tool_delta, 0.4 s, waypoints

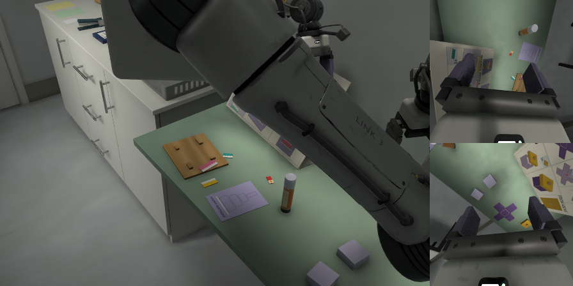R 394 483 613, 3 99 15, 99 -5 11, 94. L 265 521 957, 13 87 -48, -85 -14 -50, 94. Base. Camera 825, 0 62 79, 100 0 0

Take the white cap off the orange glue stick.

R500500500 L490547587495548471500 B500500500
